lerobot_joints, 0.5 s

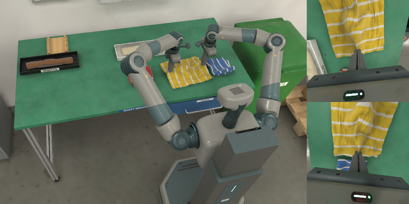R joints 126 23 -109 95 -60 84 -29, 593 -88 916, 5 0 -100, 100 7 5, 3. L joints 134 27 -120 100 -55 77 -27, 577 136 916, 4 -1 -100, -100 -7 -4, 2. Torso joints 443. Base. Camera -574 588 2195, 58 -18 -80, -24 -97 5
{"right_j1.pos": 126.1, "right_j2.pos": 23.3, "right_j3.pos": -109.0, "right_j4.pos": 94.6, "right_j5.pos": -60.2, "right_j6.pos": 83.5, "right_j7.pos": -29.5, "right_grip.pos": 2, "left_j1.pos": 134.4, "left_j2.pos": 26.9, "left_j3.pos": -120.3, "left_j4.pos": 99.8, "left_j5.pos": -54.6, "left_j6.pos": 77.2, "left_j7.pos": -27.0, "left_grip.pos": 2, "t1.pos": 443.0, "forward.pos": 0.0, "left.pos": 0.0, "turn_left.pos": 0.0}

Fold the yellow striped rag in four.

{"right_j1.pos": 132.0, "right_j2.pos": 22.4, "right_j3.pos": -108.6, "right_j4.pos": 94.2, "right_j5.pos": -65.6, "right_j6.pos": 81.0, "right_j7.pos": -26.3, "right_grip.pos": 0, "left_j1.pos": 139.4, "left_j2.pos": 28.2, "left_j3.pos": -119.1, "left_j4.pos": 98.8, "left_j5.pos": -61.1, "left_j6.pos": 76.0, "left_j7.pos": -28.7, "left_grip.pos": 0, "t1.pos": 444.1, "forward.pos": 0.0, "left.pos": -0.1, "turn_left.pos": 0.0}
